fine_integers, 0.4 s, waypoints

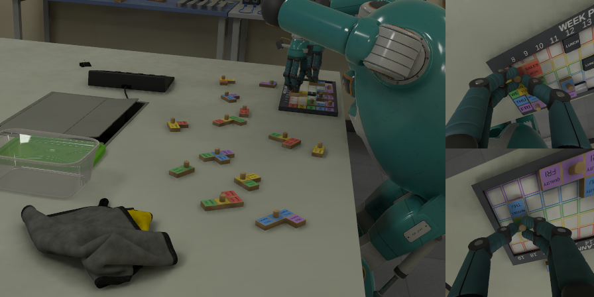R 252 -518 38, -1 0 -100, 25 97 -1, 4, tips 0 -11 146, 12 11 147, -12 10 147. L 308 -235 70, 0 0 -100, -48 -88 -1, 2, tips 0 10 146, 12 -10 147, -12 -8 146. Base. Camera 270 1588 539, 13 -92 -36, -98 -16 7
25218,-51828,3815,-3915,-31064,63,399,0,-1061,14601,1152,1066,14678,-1151,1029,14669,30793,-23547,6969,-30373,7835,-61,175,0,989,14588,1151,-970,14713,-1151,-822,14638,0,0,0

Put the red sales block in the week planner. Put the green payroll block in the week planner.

25307,-51786,5101,-3942,-31058,68,1696,0,-1762,14599,1151,1606,14674,-1151,1573,14666,30734,-23493,5656,-30378,7829,-51,0,0,773,14548,1152,-814,14645,-1151,-665,14571,0,0,0
